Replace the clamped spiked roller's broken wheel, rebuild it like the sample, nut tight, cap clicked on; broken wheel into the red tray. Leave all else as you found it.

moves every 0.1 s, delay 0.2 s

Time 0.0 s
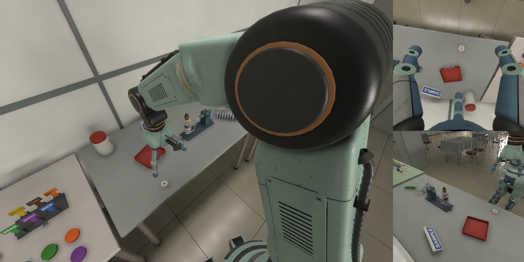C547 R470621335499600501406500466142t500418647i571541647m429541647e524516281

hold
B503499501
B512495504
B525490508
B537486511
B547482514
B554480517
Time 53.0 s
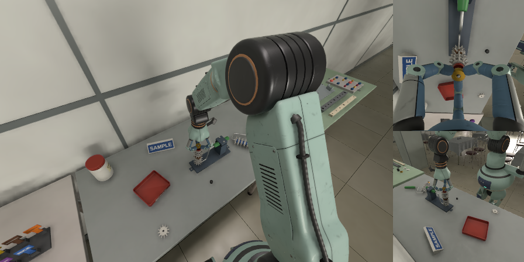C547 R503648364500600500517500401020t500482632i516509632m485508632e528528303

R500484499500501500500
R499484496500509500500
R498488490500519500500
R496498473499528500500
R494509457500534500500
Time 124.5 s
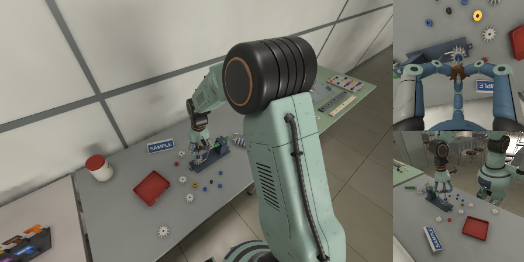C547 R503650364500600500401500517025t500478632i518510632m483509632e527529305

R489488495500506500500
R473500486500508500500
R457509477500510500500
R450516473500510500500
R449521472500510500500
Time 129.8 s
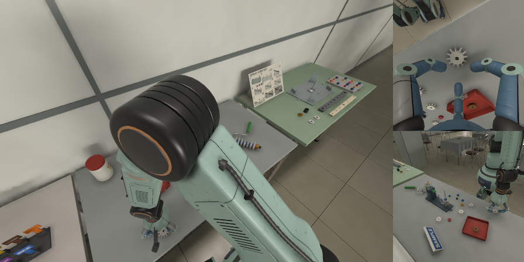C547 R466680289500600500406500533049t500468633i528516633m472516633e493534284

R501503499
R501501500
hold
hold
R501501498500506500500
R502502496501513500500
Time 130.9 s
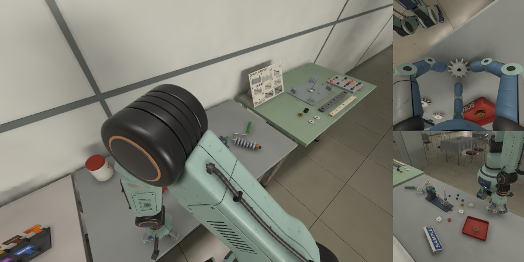C547 R468684286500600500411500546049t500468633i528516633m472516633e490538284

R500505500
R500503500
hold
hold
Rt500505500i496498500m505497500
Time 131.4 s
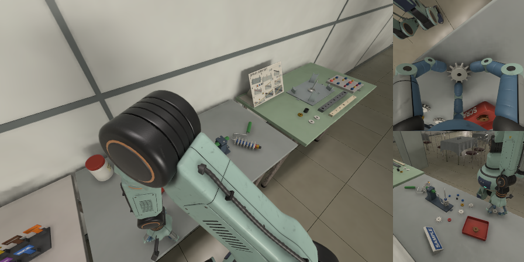C547 R468688286500600500412500547049t500468633i528516633m472516633e487541285

hold
Ri495497500
Rt500506500i495497500m505498500
Rt500506500i495497500m505498500
Rt500501499i499499499m501499499
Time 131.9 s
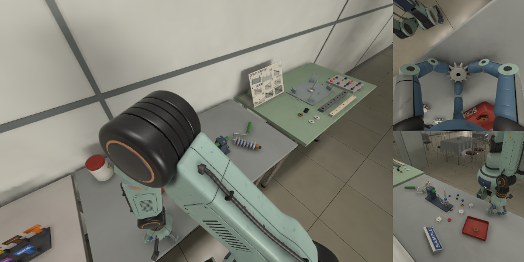C547 R468688286500600500412500547039t500472633i523514633m476514633e487541285

Rt500502498i496497497m504497497
Ri495497496m505497496
hold
Rt500503499
Rt500504498i495497498m505497498
Ri494497497
Rt500505498i493496497m507496497
R500499500
R500495501
R500488501
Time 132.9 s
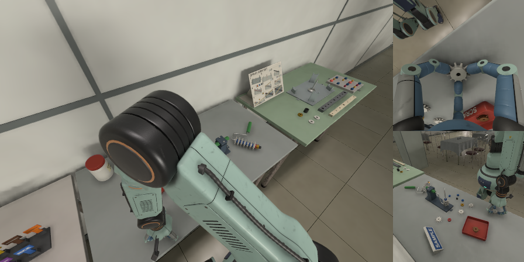C547 R468688286500600500412500547034t500474632i522513632m478513632e487540285

R502481504
R505475510
R510469522
R516463534
R520463542
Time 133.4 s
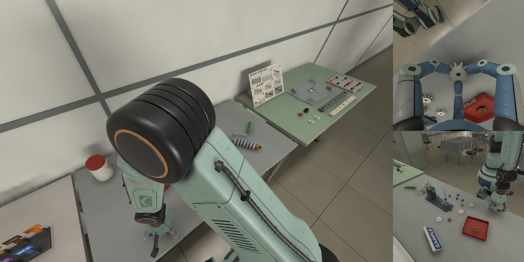C547 R469680288500600500412500547034t500474632i522512632m478512632e494534284

R522466547
R523468552
R523470553500500499500
R524471554
R524474555
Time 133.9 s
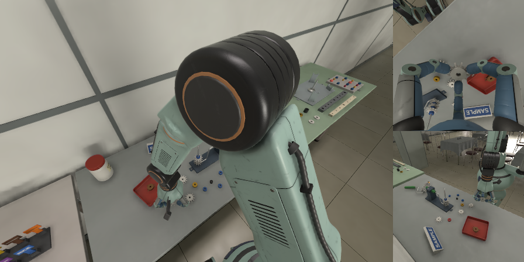C547 R479661311499600500412500548034t500474632i522512632m478512632e514523286

R524476554
R525477556
R525480556
R525483555
R522490548
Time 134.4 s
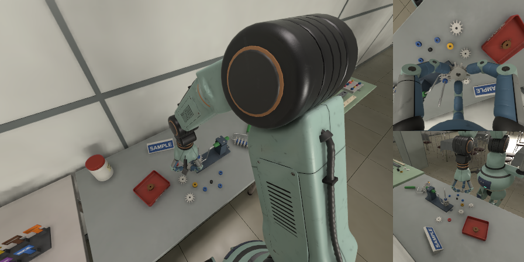C547 R493646341500600500412500548034t500474632i522512632m478512632e526521291

R518497539
R510501524
R503503509
hold
hold
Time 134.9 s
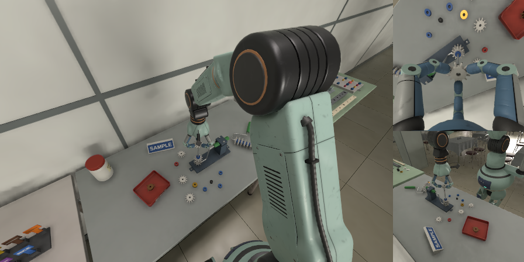C547 R503642363500600500412501548034t500474632i522512632m478512632e529525300

hold
hold
R500503500
R500505500
R500506501
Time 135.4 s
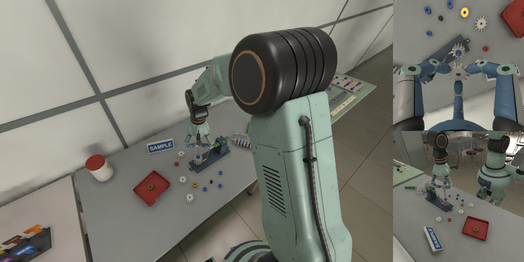C547 R503642364501600500412500548034t500474632i521512632m478512632e529526301

R500506500
R500507500
R500509500
R500510500
R500513500500500501500
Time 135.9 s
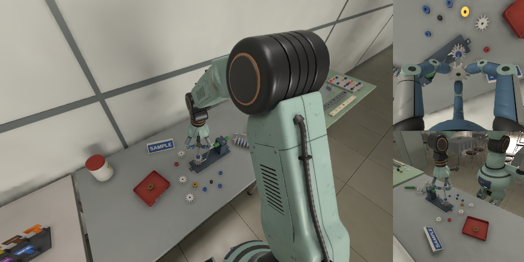C547 R503646364501600500412501548034t500474632i522512632m478512632e528527303

R500519500
R500524500
R500527500
R500527500
R500524500
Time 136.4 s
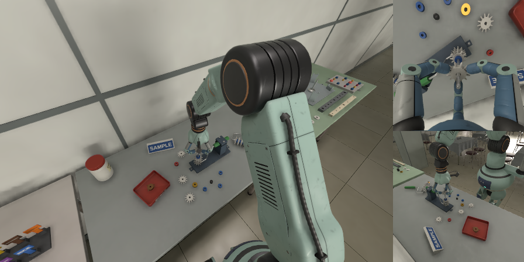C547 R503656364500600500412500548034t500474632i522512632m478512632e527531307

R500520500
R500513500
R500507500t500506498
R500503500t500503499i496498498m504498498
Rt500497501i502501501m498501501
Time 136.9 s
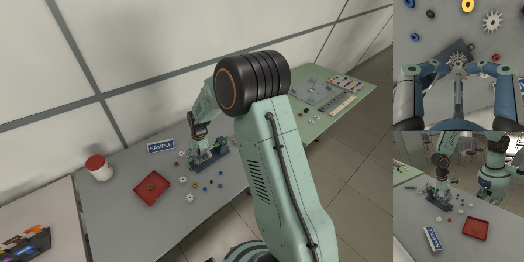C547 R503666364500600500412500548034t500474632i522512632m478512632e525537312

Rt500493502i507504502m493504502
Rt500492502i508505502m492505502
Rt500494501i507505502m493504502
Ri503502501m497502501
hold
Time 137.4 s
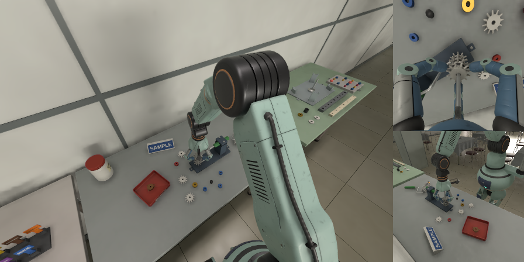C547 R503667364500600500412500548048t500468634i528516634m472516634e525537313

Rt500501500
Rt500501500m501500500
hold
Ri499499500
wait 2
R500496500
R500491500
R500484500
R500477500
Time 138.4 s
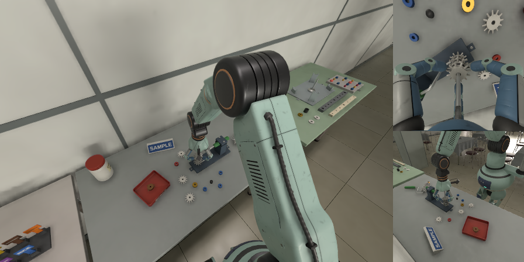C547 R503666364500600500412500548050t500467634i529516634m471517635e525537312

R500470500
R500464500
R500461500
R500464500
R502473498499499500500
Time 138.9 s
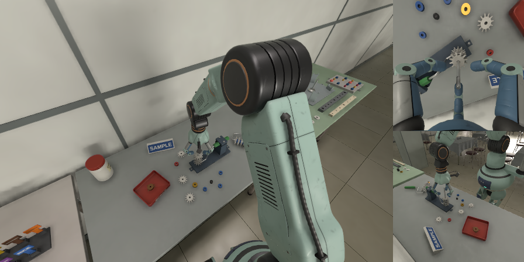C547 R503652364500600500412500548050t500467634i529516634m471517635e527530306

R506484493499497500500t500504498i496498498m504497498
R516497483500496500500
R525509472500496500500
R530521467500496500500i495497500m505497500
R531530466500496499500t500501500
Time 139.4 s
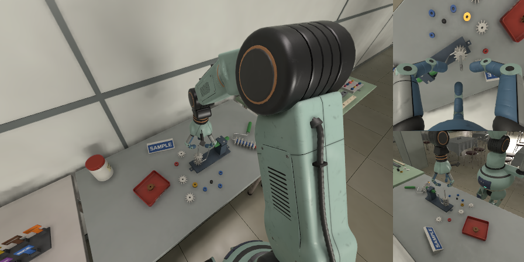C547 R507641360500600500410500544044t500470633i526515633m474515633e531523297

R529536469500496499500
R526540471499496500500i497498499m503498499
R524544474499496500500t500503499i495497497m505497497
R521546477500496500500t500501500i499499499m501499499
R515544483500496500500t500503499i497498498m503498498
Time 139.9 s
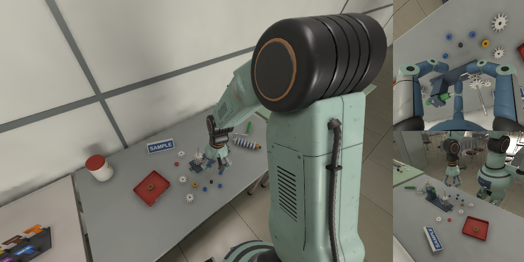C547 R522657343500600500407500537035t500472632i521512633m479512633e535522297

R511540488500497499500t500501501i501501501m499501501
R507534492500498499500t500502500i502502501m498502501
R503524496500498500500t500502501
R501513499i502501501m498501501
R500505500
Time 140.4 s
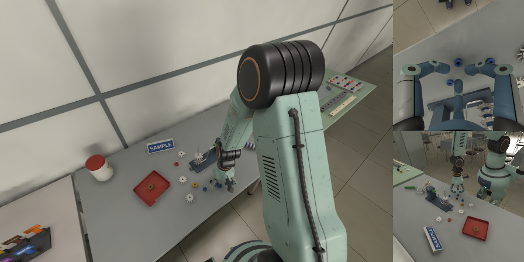C547 R530680335500600500405500531030t500475632i519511632m481511632e534533312

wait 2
R500500500
hold
R500501500
R500503500
R500506500
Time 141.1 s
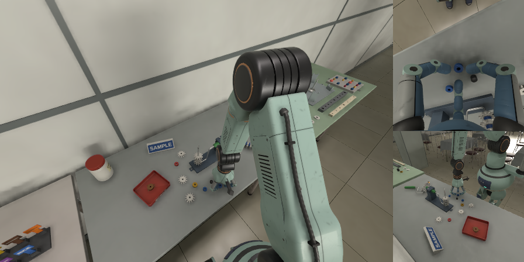C547 R530683334500600500405500530032t500476633i521512632m479512633e534536315

R500509500
R500511500
R500509500
R500505500
R500502500
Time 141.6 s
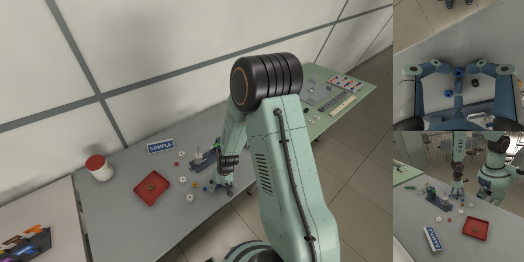C547 R530687334500600500405500530032t500476633i521512632m479512633e533539317

hold
Rt500505500i496497500m504498500
hold
Rt500505500i496498500m504498500
Rt500504500i496498500m504498500
Ri496498500m504498500
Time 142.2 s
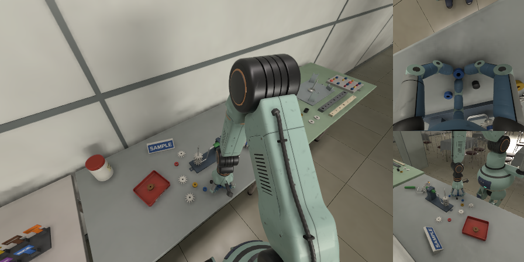C547 R530688334500600500405500530024t500481633i518510633m482510632e533540318

Rt500503500i496498500m504497500
Rt500504500i498499500m504497500
Rt500501498i498499498m502499498
Rt500503497i494497496m505497496
Rt500505496i492495494m507496494
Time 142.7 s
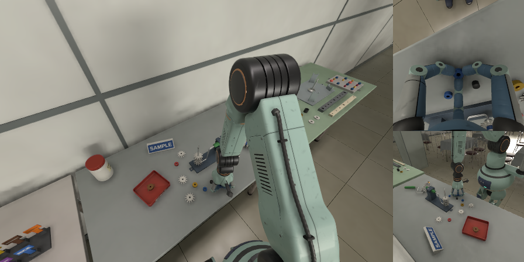C547 R530688334500600500405500530016t500484633i514508633m486508633e533540318

Rt500505497
hold
Ri494496496
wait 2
R500494500
R500487500
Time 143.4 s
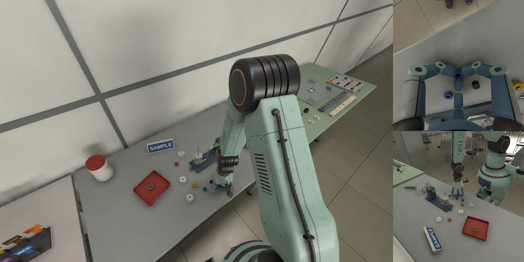C547 R530688334500600500405500530015t500485632i513507631m487508631e533540318

R498479502
R496472504
R491463510
R486457516
R480453522
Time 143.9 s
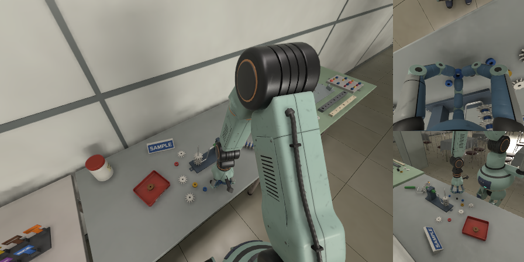C547 R529678336500600500405500530015t500485632i513507631m487508631e534533312

R477455525
R474455529
R472457531
R470462533
R469467533
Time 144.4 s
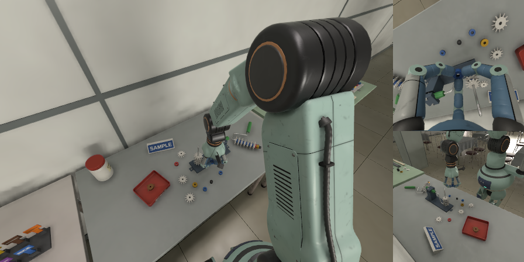C547 R517653349500600500405500530015t500485632i513507631m487508631e534523298

R474480528
R481492522
R489502512
R495506505
R499505501
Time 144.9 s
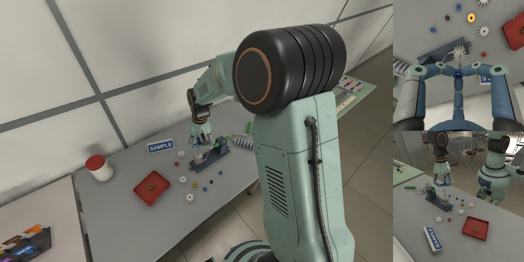C547 R504641363500600499405501531015t500485632i513507631m487508631e530524300

R500503500
hold
hold
R500502501
R500504501
R500506500
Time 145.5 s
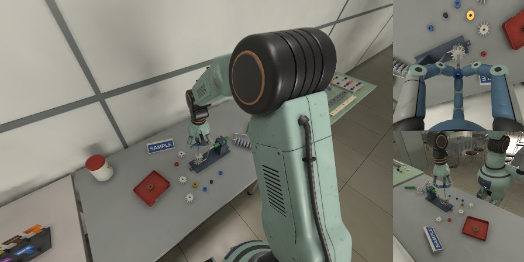C547 R503643364500600500405500531015t500485632i513507631m487508631e529526301

R500507500
R500507500
R500507500
R500510500
R500512500
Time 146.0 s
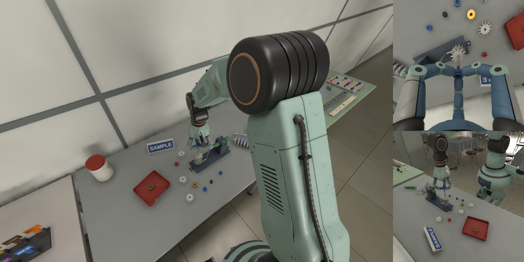C547 R503646364500600500405500531015t500485632i513507631m487508631e529527303

R500517500
R500521500
R501524500m506495496
R501524500
R500522500
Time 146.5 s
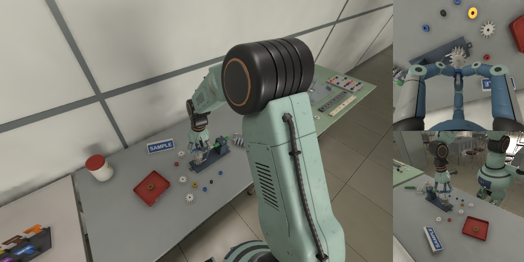C547 R503654364500600499405500530015t500485632i513507631m487508631e527531307

R500517500
R500511500
R500507500t500503498i495497497m505497497
Rt500501499i498499499m502499499
Rt500499500i501500500m499501500
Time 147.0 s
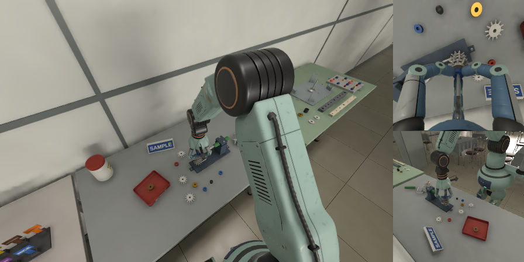C547 R503664364500600500405500530015t500485632i513507631m486507631e525536312

Rt500497500i503502500m497502500
Rt500495500i504503500m496502500
Rt500493500i506504500m494504500
Rm495503501
Ri503502501
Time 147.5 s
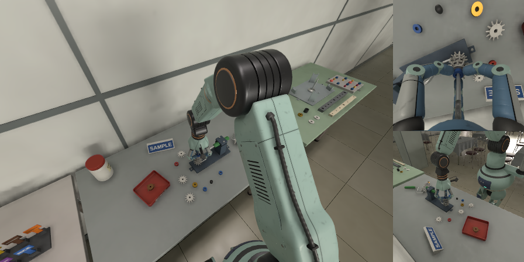C547 R503665364500600500405500531021t500481632i516509632m484509632e525536312

hold
hold
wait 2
R500495500
R500488500
R500477500
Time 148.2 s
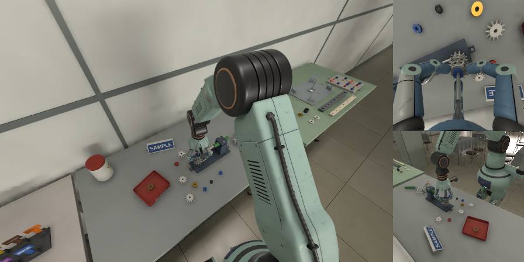C547 R503665364500600500405500531032t500475632i521512633m479512632e525536312

R500468500
R500458500
R500453499t500495500i505503500m495503500
R499464495t500492501i507504501m493504501
R497481489
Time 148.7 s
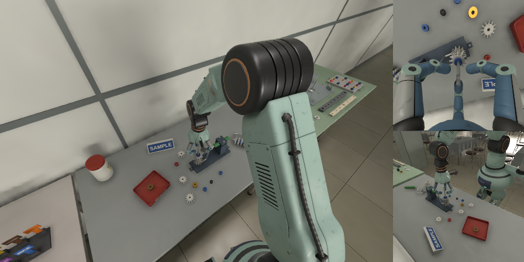C547 R503651364500600500405500531032t500475632i521512633m479512632e528529305

R494497475i504502500
R491509460500499500500
R489520452
R489529452
R490535455
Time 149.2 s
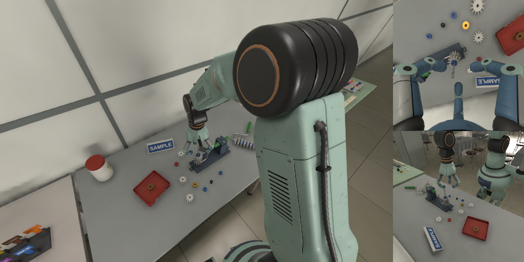C547 R501642353500600500405500530048t500468633i528516633m473516633e529522295

R491538458
R492543461
R493546465500499500500
R494544474
R496540482
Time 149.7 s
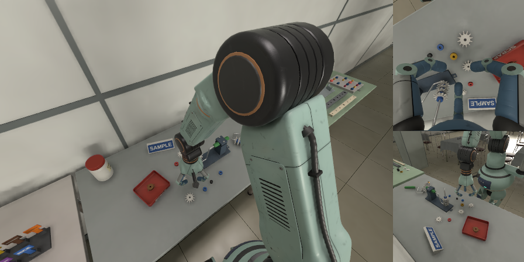C547 R495662329500600500404500530048t500467633i528516633m472516633e521524295

R498534489
R499525495
R500514498
R500506499
hold
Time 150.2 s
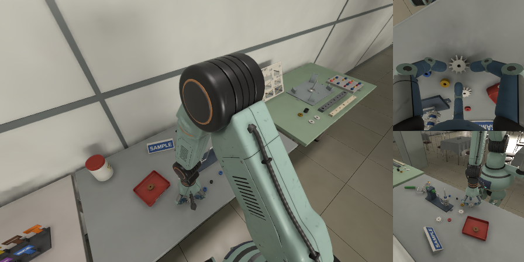C547 R493682320500600500404500529048t500467633i528516633m472516633e511536303

hold
hold
R500506500
R500512500500501500500
R500511500
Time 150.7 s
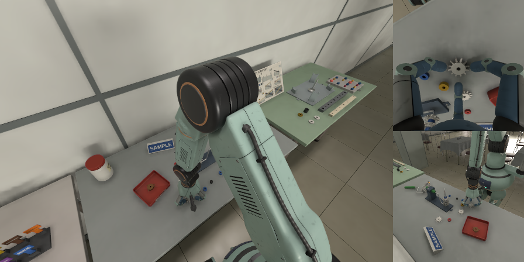C547 R493683320500600500404500529048t500467633i528516633m472516633e510537304

R500507500500501500500
R500504499
hold
hold
Rt500505500i496498500m504498500
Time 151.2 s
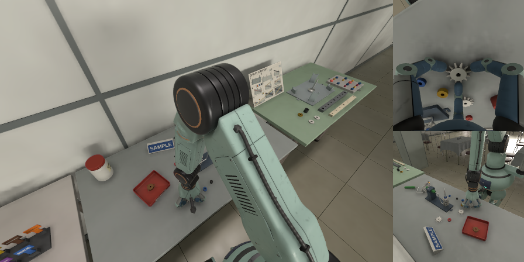C547 R493688320500600500405500530048t500467633i528516633m472516633e508540307

hold
Rm504498500
Rt500506500i495497500m505497500
Rt500507500i495497500m505497500
Rt500501499i499500499m501499499
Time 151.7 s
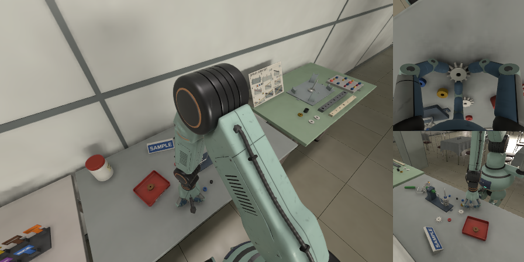C547 R493688320500600500405500530040t500472633i524514633m476514633e508540307

Rt500502497i497498497m504498497
Rt500503497i495497496m506496496
Ri495497498m505496497
hold
Rt500504499i495497498m505497498
Rt500505498i494497497
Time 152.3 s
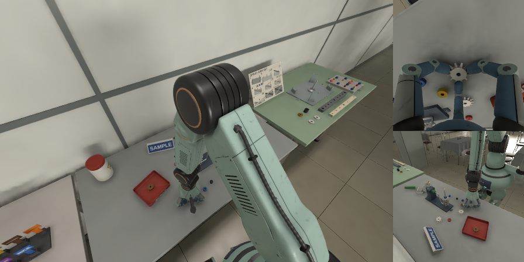C547 R493688320500600500405500530035t500474632i522513632m479513632e508540307

Ri494496497m507496497
R500500500
R500495500
R500488501
R501479503t500506497i493496496
R502471507
R503461515
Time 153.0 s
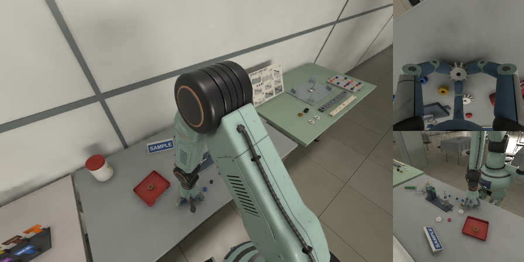C547 R493685320500600500405500530034t500475632i522513632m479513632e509538305

R505456524
R507454532
R508455538
R509457543
R510459545
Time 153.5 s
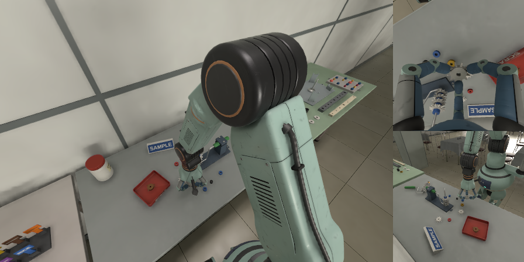C547 R495664330500600500405500530034t500475632i522513632m479513632e521525297

R511463547
R511468548
R509480542
R507493532
R504501519
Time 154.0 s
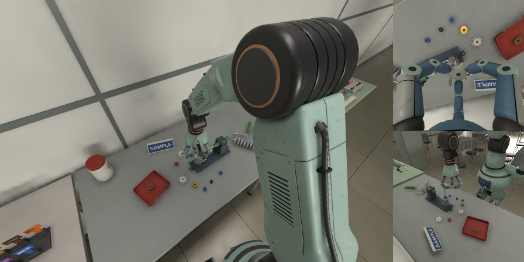C547 R501643355500600500405500530034t500475632i522513632m479513632e529522296

R502505508
R500505502
hold
hold
R500501500
